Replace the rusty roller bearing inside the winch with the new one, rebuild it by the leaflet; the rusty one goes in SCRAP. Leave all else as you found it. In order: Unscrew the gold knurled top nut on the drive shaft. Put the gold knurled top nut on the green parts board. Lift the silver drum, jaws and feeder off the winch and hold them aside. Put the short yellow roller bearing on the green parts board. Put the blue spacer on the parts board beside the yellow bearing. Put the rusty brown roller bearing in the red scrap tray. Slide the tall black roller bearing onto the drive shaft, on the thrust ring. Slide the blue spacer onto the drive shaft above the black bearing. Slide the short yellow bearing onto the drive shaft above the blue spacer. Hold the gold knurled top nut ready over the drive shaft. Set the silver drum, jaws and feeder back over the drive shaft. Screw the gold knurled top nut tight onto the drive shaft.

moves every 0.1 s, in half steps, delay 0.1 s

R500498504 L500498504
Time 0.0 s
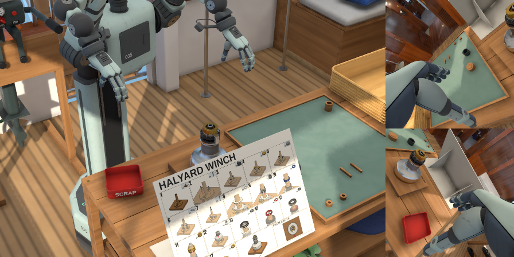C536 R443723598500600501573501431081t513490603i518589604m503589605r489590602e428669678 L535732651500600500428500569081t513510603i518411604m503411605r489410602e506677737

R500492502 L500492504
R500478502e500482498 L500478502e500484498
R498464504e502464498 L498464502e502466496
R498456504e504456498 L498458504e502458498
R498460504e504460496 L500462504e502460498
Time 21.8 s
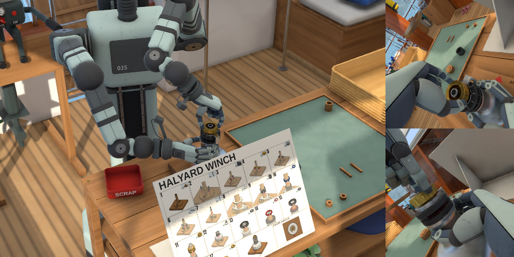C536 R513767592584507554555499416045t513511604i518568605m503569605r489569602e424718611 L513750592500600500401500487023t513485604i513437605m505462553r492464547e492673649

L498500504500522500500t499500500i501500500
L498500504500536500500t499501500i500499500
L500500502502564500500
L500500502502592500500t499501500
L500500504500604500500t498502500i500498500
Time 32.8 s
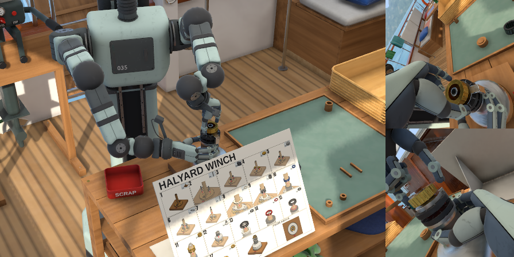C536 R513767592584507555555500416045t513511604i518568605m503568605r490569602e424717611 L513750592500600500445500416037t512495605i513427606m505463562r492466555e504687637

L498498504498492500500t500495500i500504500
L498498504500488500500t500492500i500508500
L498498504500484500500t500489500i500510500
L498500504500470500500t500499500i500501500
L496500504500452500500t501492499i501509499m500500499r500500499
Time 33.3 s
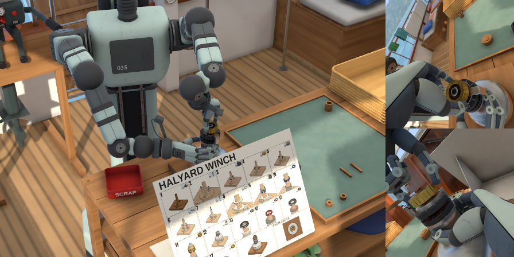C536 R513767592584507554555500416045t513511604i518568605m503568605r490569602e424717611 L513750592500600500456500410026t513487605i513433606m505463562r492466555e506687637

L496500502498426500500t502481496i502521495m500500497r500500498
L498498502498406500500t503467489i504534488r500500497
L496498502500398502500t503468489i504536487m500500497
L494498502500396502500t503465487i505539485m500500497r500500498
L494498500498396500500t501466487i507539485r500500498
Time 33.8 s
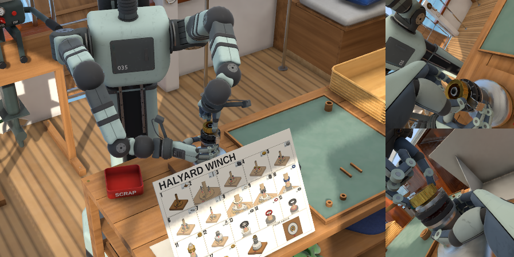C536 R513767592584507554555500416045t513511604i517568605m503568605r490569602e424717611 L514750592500600501533501406022t515483604i511435605m505463559r492466552e520688639

L494498500498396500500i506538485m500500497r500500498
L494498500498396500500t500468488i504536486r500500498
L494500498498396500500t500470489i504534487m500500498r500500498
L494500498498394500500t501471490i501533488m500500498r500499498
L494500498498394500500i501532489m500500498r500499498e560490572
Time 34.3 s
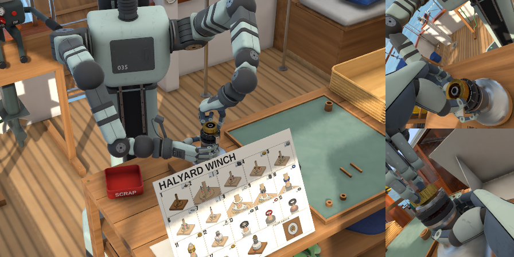C536 R513767592584507555555500416045t513511604i517568605m503568605r490569602e424717611 L514750593500600501597500475022t514484604i513435605m505463555r492466549e537683653

L494500496498396500500t500472491i504530490
L494500498498396500500t501473492i499528491m500499498r500499499
L494500498498396500500t504471491i497529490r500499499
L496500496498394500500i500528490
L498500494498394500500t503472492i502527492r500499499
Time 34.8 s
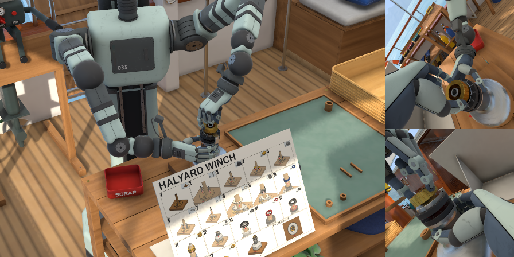C536 R513767592584507554555500416045t513511604i517568605m503568605r490569602e424717611 L513750593500600501575499566023t513486604i514437605m505462552r492465547e549679672

L500500496498394500500t502473493i502525493
L500500498498394500500t501474493i503523493
L500500498500394500500t500476494i502522494e428458472
L500500500500394500500i501521494
Rt503538488m501487497r500494500 L500500500498396498500i501522494
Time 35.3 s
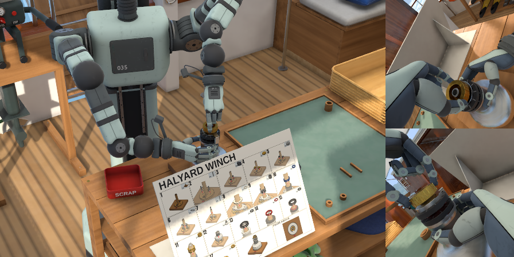C536 R513767592584507555555500416045t513511604i517568605m503568605r490569602e424717611 L513749592499600501486499599024t514486604i514437605m505462552r492464547e539669674

L502500500500396498500t501474493
L502500502500394498500t501473492i502523493
L502500502500394498500t501472492i503524493
L502498502500396498500
L500500504500396500500t501471492i502525492e406538436
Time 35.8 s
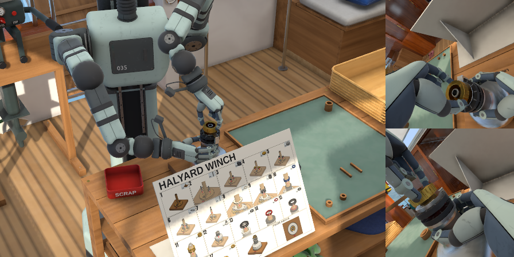C536 R513767592584507555555500416045t513511604i517568605m503568605r489569602e424717611 L513750592500600501410500543024t513486604i514437605m505462552r492464547e510666659

L500496504498404500500e404542448
L498482504498446498500
L498464506500492500500
L506450512500522500500t501477494i504522494
L514448518500538500500t501485497i503514497
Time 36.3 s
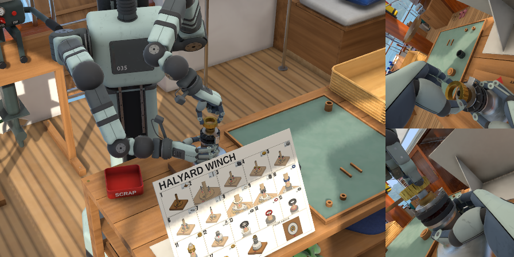C536 R513767592584507555555500416045t513511604i518568605m503568605r489569602e424717611 L513745592500600500400500494023t513485604i512437605m505462552r492464547e493671651

L526462530500552500500t500488498i502511498
L536482540500562500500t500485497i501514497
L540496546500566500500t501480496i502519496e594468578
L540504548500566500500t502473493i503526493
L540510546500566500500t503467489i505531489e614498574
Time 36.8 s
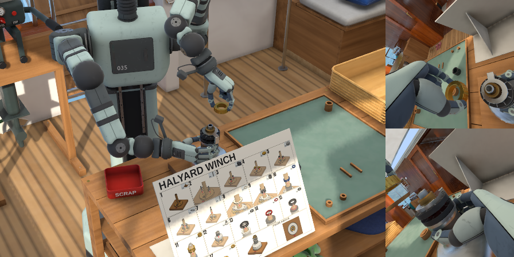C536 R513767592584507554555500416045t513511604i518568605m503568605r489569602e424717611 L522739601500600500411500546024t512485604i513436605m505462552r492464547e509660671

L538516546500566500500t503465487i505534487e638524568
L536520544500566500500t503466488i506532488e656556566
L534524542500566500500t503469489i506531489e656588564
L532528538500566500500t502471491i505529491e648616560
L530532536500564500500t501476493i504524493e632642552
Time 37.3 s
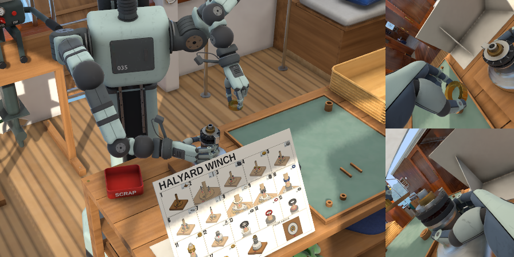C536 R513767592584507554555500416045t513511604i518568605m503568605r489569602e424717611 L533744613500600500455500589022t512484604i511437605m505462552r492464547e546670691

L530536536500564500500t501480495i504521495e610662548
L528540536500566498500t501481496i503519496e580666542
L526544534500566498500t501482496i503518496e550658530
R496492502 L526546534500566500500e526638524
R496460502 L528548534500566500500t502479495i502520495
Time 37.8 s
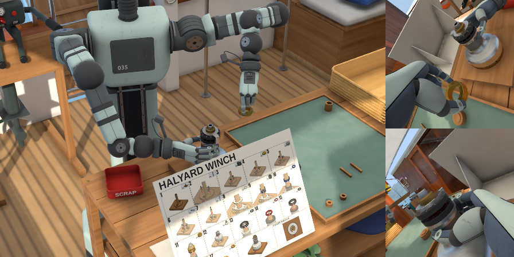C536 R513767592584507554555500416045t513511604i518568605m503568605r489569602e424717611 L542755622500600500514500599023t511485604i513436605m505462552r492464547e573712704

R496424502 L530550534500566498500t503474492i502526492
R496410504 L528554534500568498500t504470491i503530490e500532518
R496422504 L524560534500568498500t504469490i503531489
R496446502 L522574528500568498500t504468490
R498468502 L518584520498564498500
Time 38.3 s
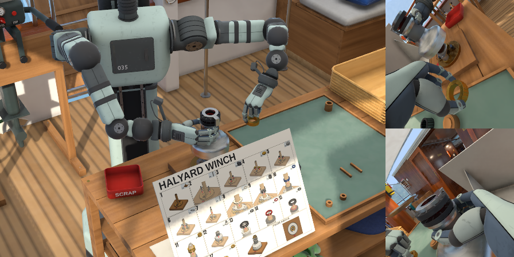C536 R513749592584507554554500416045t512511604i517568605m503568605r489569602e422703614 L550771631499600501570500572020t509484604i526439606m505462552r492464547e574730709

R498482502 L510580512498550498500t512465486i488531486
L502564506500534500500t517466486i487533484
L498542504500518500500t519467486i489535483
L496526504t519469488i499533486
L496510504t512474492i500525492
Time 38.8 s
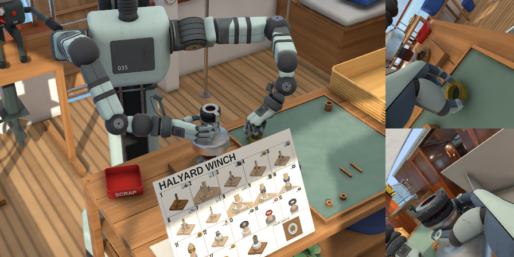C536 R513747592584507554555500416045t512511604i517568605m503568605r489569602e422700615 L553789632499600500590500544022t514484605i515438606m505462552r492464547e574726704

Lt503482495i500517496
Lt495487498i502511498
Lt491491499i501509499
R498496502 L498500502t494494499i501507499
R498482502 Lt500497500i500503500
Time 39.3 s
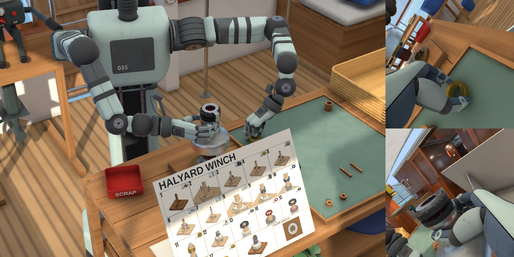C536 R513747592584507554555500416045t512511604i517568605m503568605r489569602e422700615 L553790633500600500590500544023t518485605i511437605m505462552r492464547e574726704

R496462502 Lt505499500i500501500
R496430500 L498500502500498500500i500500499
R492406498 Lt504500500i500499500
R476408484500504500500 Lt502500499
R456432466500508500500 L498494502t501502499i500498500
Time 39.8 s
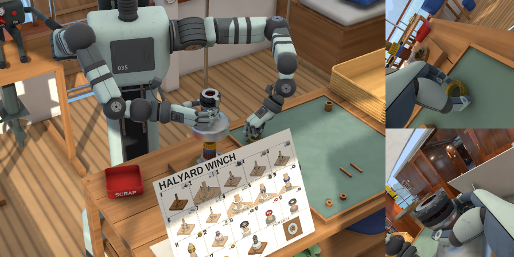C536 R512731591584507554554500416045t512511604i517568605m503568605r489569602e420691619 L553791632499600500589500545025t523486605i511435605m505462552r492464547e574726704

R434464440500510500500 L496482500500496500500t498506500i501495500m500501502r500501502
R416486422500514500500 L496466500502492502500t494508500i501491500m500501505r500501504
R406496414500516500500e454514478 L496444498508484506500t492508500m500500506r500501504
R406498414500516498500 L496422496512472510500t493505500i501496500m500500505r500501505
R408498416498516498500 L492422490512460518500t495502500m500500505r500501504
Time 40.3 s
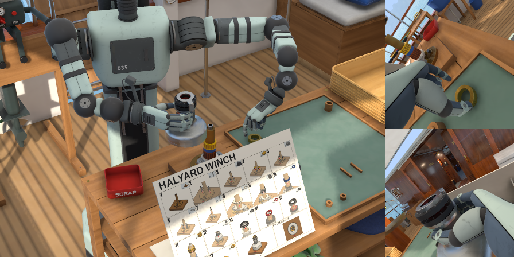C536 R492725572590507544544500410045t512511604i517568605m503568605r489569602e407686618 L552781632496600504585501553037t517494604i512426606m505463557r492465550e574726705

R408498418498516500500 L486436480512452526500i500501500m500501504r500501504
R410496416500516500500 L482454474512448530500t498500500
R408498414500516500500 L480468470512444530500r500500502
R412498420500516500500 L478478470510444532500r500500501
R418496426500514500500 L478480470508446532500
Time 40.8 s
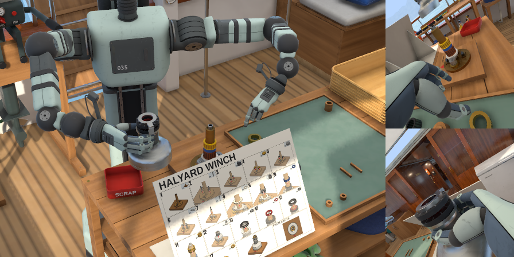C536 R468725547595507530530500405045t512511604i517568605m503568605r489569602e394694612 L548768625469595507549510587037t513495604i512427605m505464562r492466555e574728707

R438496446500512498500 L478480472508446532500
R460496468498508498500 L478482472510444532500
R482494486 L476484472508444532500
R494494498 L472486472506444532500
L468490470506444534500
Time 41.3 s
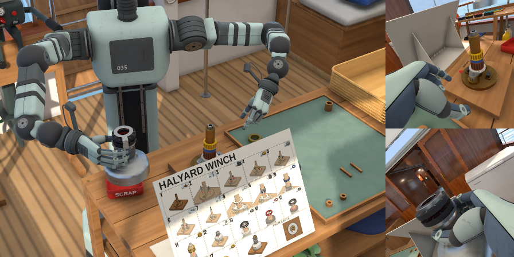C536 R456726536597507523523500403045t512511604i517568605m503568605r489569602e387703609 L541763615442581490495509599037t513495604i512427606m505464562r492466555e573735712

L462494468502444534500
L456500466498446530500
L452506468496450526500
L458508476496462520500
L470506486496476514500
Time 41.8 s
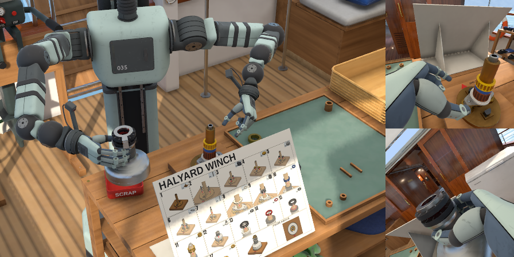C536 R456725536597507523523500403045t512511604i517568605m503568605r489569602e387703609 L530763605435564459448501585037t513495604i512427606m505464562r492466555e573737712

L486504494496488506500
R498496506500500500500 L496500502
L498498504500500500500
hold
hold
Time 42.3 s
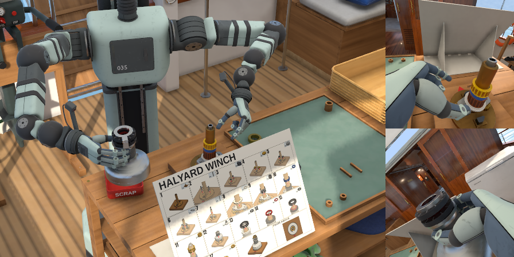C536 R456726536597507523523500403045t512511604i517568605m503568605r489569602e387703609 L527764603435560453441500581037t513495604i512427606m505464562r492466555e573734710

hold
hold
hold
R500494506
hold
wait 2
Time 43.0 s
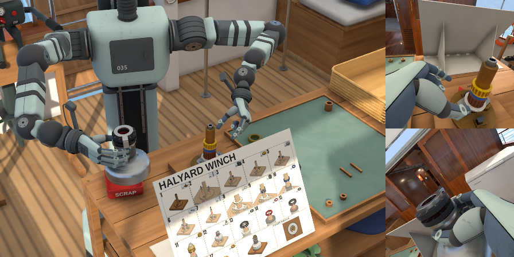C536 R456725536597507523523500403045t512511604i517568605m503568605r489569602e387702610 L527764603435560453441500581037t513495604i512427606m505464562r492466555e573734710

L488502494
L476506484
L462510472
L452510464
L456506470
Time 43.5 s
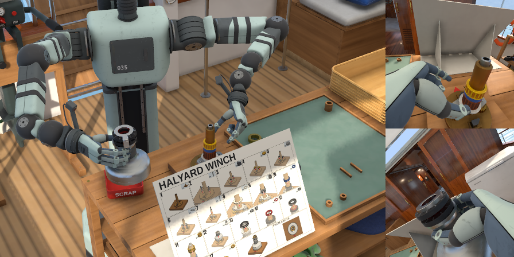C536 R456725536597507523523500403045t512511604i517568605m503568605r489569602e387702610 L523765599435560453441500581037t513495604i512427606m505464562r492466555e574724702

L468500482
L484496494
L494496502
hold
hold
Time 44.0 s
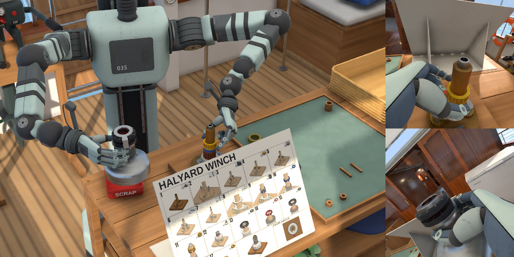C536 R456725536597507523523500403045t512511604i517568605m503568605r489569602e387702610 L515766594435560453441500581037t513495604i512427606m505464562r492466555e573713690

hold
hold
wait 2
L498498502t500498500i501501500
L496498500t500494500i501505500
Lt500491500i500508500
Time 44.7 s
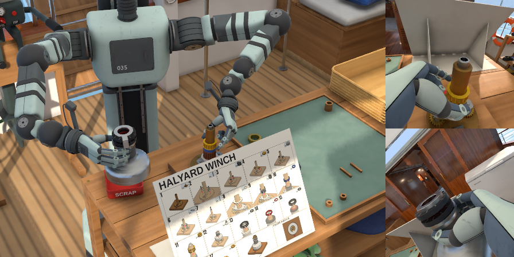C536 R456725536597507523523500403045t512511604i517568605m503568605r489569602e387702610 L515766594435560453441500581037t513495604i512427605m505464562r492466555e573713690

Rt505538488i499478495r501493499 Lt500489500i500511500
Lt500496500i500504500
Lt501485497i502515497m500500499r500500498
Lt502473492i503526491m500500497
Lt503464487i504535486r500500497
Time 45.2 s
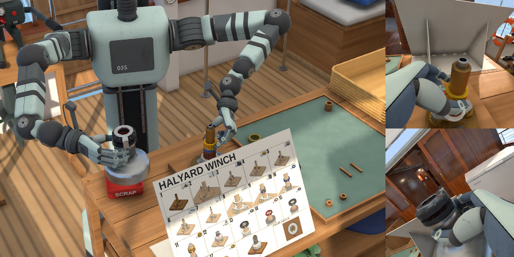C536 R456725536597507523523500403045t513511604i516568605m503568605r489569602e387702610 L515766593435560453441500581023t513485604i513436605m505464562r492466555e572713689

Lm500500497
L500494502t504464485i505535485m500500497r500500498
L500480502t504465487i503532487r500500498
L498460502t505469489i502529489m500500497r500500498
L498432502t504473492i502525492r500500498
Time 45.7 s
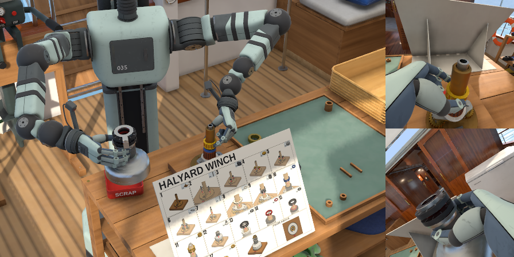C536 R456725536597507523523500403045t513511604i516568605m503568605r489569602e387702610 L515765593435560453441500581020t512483604i514439605m505464557r492466552e572712690

L498408504t503479494i503519495m500500497r500500498
L502398506t502484497i503514498r500499498
L508408510t501488498i502510499m500499498r500499498e496480520
L526442526t500491499i502509499e510532532
L548478544i501509498r500499499e518582546
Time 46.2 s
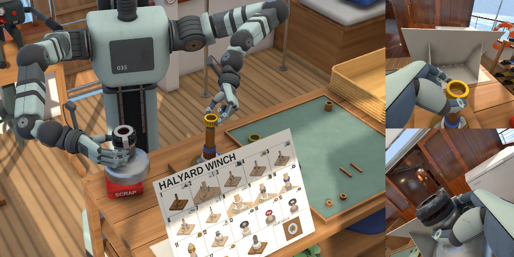C536 R456725536597507523523500403045t513511604i516568605m503568605r489569602e387702610 L516742594435560453441500581021t513484604i513437606m505463554r492465548e571705695

L570508560i501510498r500499499
L584530572t501487497i502513497e502642582
Rt503538488 L586546576t501483496i502516496e480638582
L586560574500500498500t501481495i502517496
L576566568t502478494i502521494
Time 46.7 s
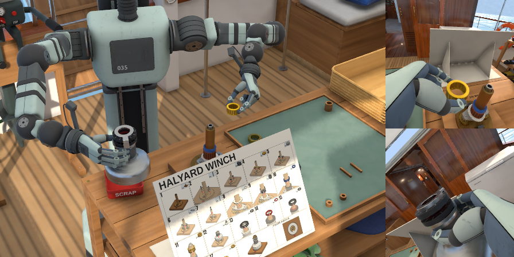C536 R456725536597507523523500403045t513511604i516568605m503568605r489569602e387702610 L536746610435560453441499580021t513484605i513438605m505463553r492464547e572738714

L572574564t502477494
L570580562t502478494
L570584560
L568586558t501480495i503519495
L562586554t501481495i503518495e466526530
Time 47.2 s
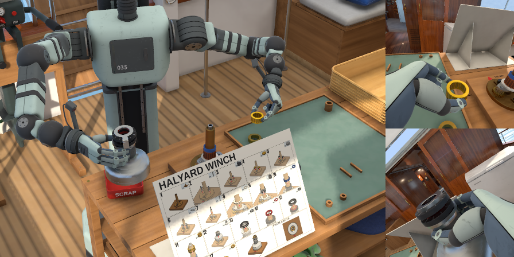C536 R456725536597507523523500403045t513511604i516568605m503568605r489569602e387702609 L557767627435560453441500581020t513483604i512438605m505463553r492464547e558760732

L544586540t501482496i503517496e474524516
L526580524t501483496i502516496
L510556510
L500534504
L496514502i502517496
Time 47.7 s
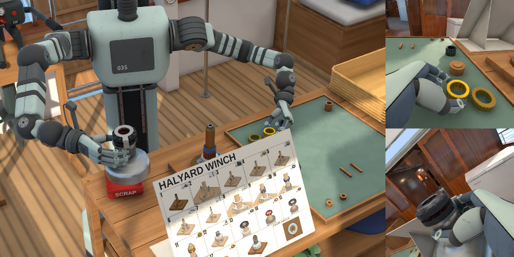C536 R456725536597507523523500403045t513511604i516568605m503568605r489569602e387702610 L568789636435560453441500581021t513483604i513438605m505463553r492464547e551766737

L498502502
hold
Rt502538488i501478495
Lt501482495i502518495
hold
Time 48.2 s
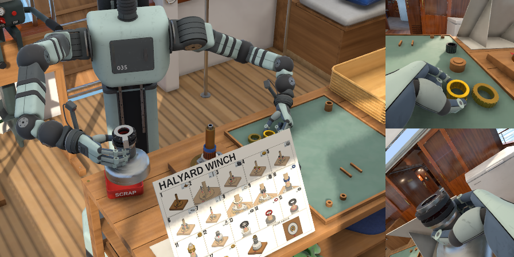C536 R456725536597507523523500403045t512511604i517567605m503568605r489569602e387702610 L567791636435560453441500581021t513483604i513438605m505463553r492464547e550766737

hold
Lt501486497i502514497
L498498502500498500500t500496500i500504500
Lt500500501i500499500
Lt500501500
Li500499500
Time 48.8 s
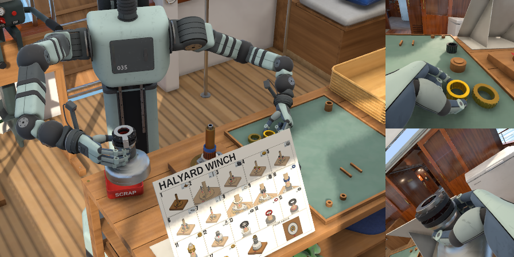C536 R456725536597507523523500403045t511511604i517567605m503568605r489569602e387702609 L568791636436560452440500580023t513485605i513437605m505463553r492464547e550766737

L498496504t500500499i500499500
Rt505538488r500493499 L500482504t500503500i500497500
L500464504t500507500i500492500m500501503r500501503
L494444498t500509500i500491500m500501506r500502505
L482434488500502500500i500494500m500501507r500502506e518488486
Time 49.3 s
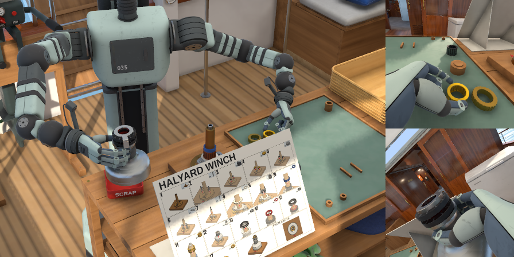C536 R456725536597507523523500403045t511511604i517567605m503568605r489569602e387702610 L568787637436560452440500580028t513488604i513433605m505463553r492464548e551765738

L456442466r500501505
L430456444m500500504
L414466430r500500502
L408470426e536490448
L406472426r500500501
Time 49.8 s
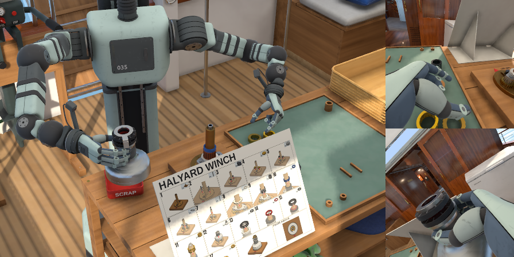C536 R456725536597507523523500403045t512511604i517567605m503568605r489569602e387702609 L554774625435560453441499581037t513495604i513427605m505464562r492466554e557763731

L408472428e558436434
L418482438e562400440
L428492448e554388436
L436496454e542370422
L444498460e528348410
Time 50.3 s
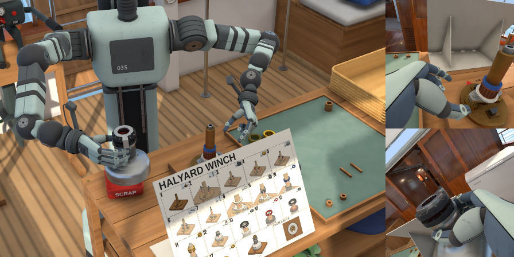C536 R456725536597507523523500403045t512511604i517567605m503568605r489569602e387702610 L531769605436560453441500581037t513495604i513427605m505464562r492466555e571744714

L450504464e506354396
L450506468
Rt506538488 L456502474
L470498482
L484498492
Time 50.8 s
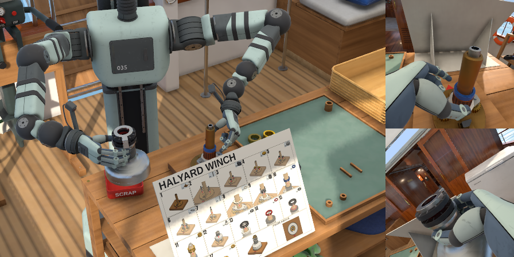C536 R456726536597507523523500403045t512511604i517567605m503568605r489569602e387702610 L517770595435560453441500581037t513495604i513427605m505464562r492466555e573713690

hold
hold
hold
hold
Lt499499500
L498498502t499496500i500504500
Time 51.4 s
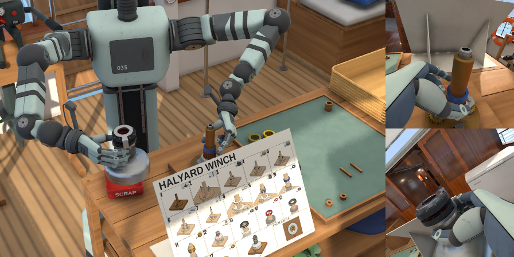C536 R456725536597507523523500403045t513511604i517567605m503568605r489569602e387702610 L515770594435560453441500581037t513495604i513427605m505464562r492466555e572711687

Lt500492500i500507500
Rt503538488 Lt500489500i500510500
Lt500499500i500501500
Lt500490499i501510499m500500499r500500499
Lt500501500i500501500m500499500r500500501
Lt500497500i500505500
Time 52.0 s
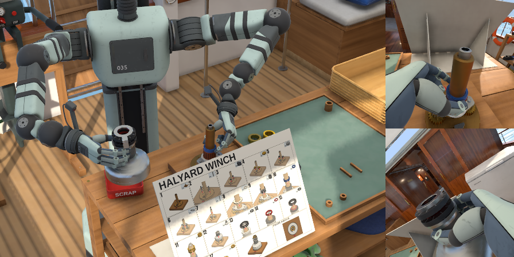C536 R456725536597507523523500403045t513511604i517567605m503568605r489569602e387702610 L515770593435560453441500581025t513487604i513435605m505464562r492466555e572711687

Lt500492499i500509499r500499500
Lt502476494i503523493m500500498r500500498
L498494502t504464487i505533486m500500497
L498480502t504466488r500500498
L498462502i504530488m500500497r500500498
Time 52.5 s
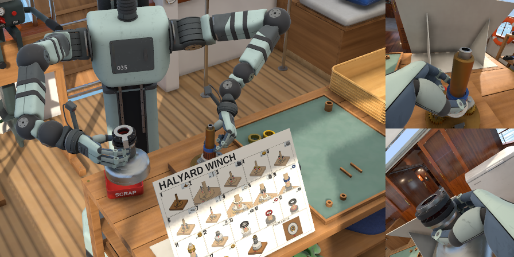C536 R456725536597507523523500403045t513511604i517567605m503568605r489569602e387702610 L515770593435560453441500581020t512484604i513440605m505463560r492466554e572711687

L496432504t503471491i504527490r500500498
L496406504t503476493i503522493m500500497r500500498
L498396504t503481495i502518495r500500498
L502400506t502485497i501513497m500500497r500500498e494476524
L520426516t502489498i502510498r500500498e510524534
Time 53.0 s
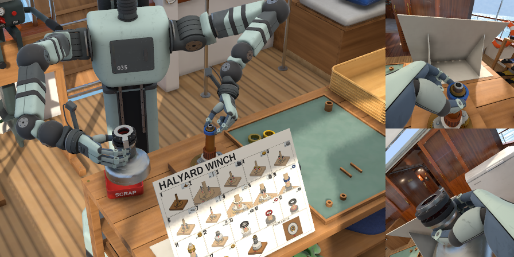C536 R456725536597507523523500403045t513511604i517567605m503568605r489569602e387702610 L515751594435560453441500581020t512484604i512440605m506463556r492466551e570702693

L542460530t500491499i501508499m500500498r500500498e522570544
L566490546t500492499i501507499m500499498r500499498e524616556
L584512560t501488498i501510498e514646564
L594528566t501485497i502514497r500499499e494644572
L596538566r500499499e478622572
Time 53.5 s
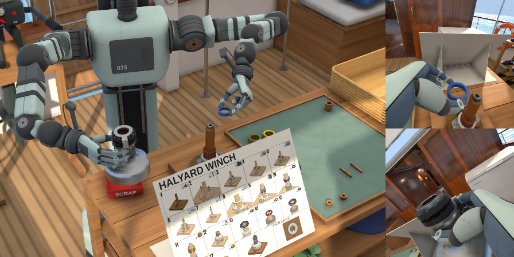C536 R456725536597507523523500403044t513511604i517567605m503568605r489569602e387702610 L529742603435560453441500581021t513484604i513439605m506462553r492465548e574726707

L596550566t501484496i502516496
L588556562r500499499
L586566560
L584570558
L582572554
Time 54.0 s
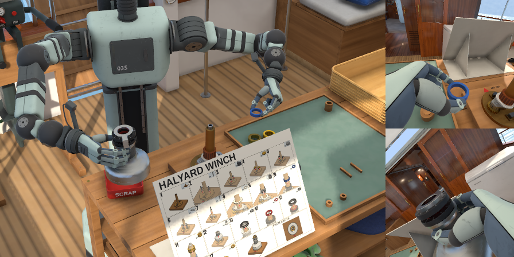C536 R456725536597507523523500403044t513511604i517567605m503568605r489569602e387703610 L555757620435560453441500581020t513483604i513439605m506462553r492464547e565754724

Rt502538488m501487496 L580576554t501485497i501515496
L578578554
L574578552e488508512
L556578540t501486497i503514497
L532576524
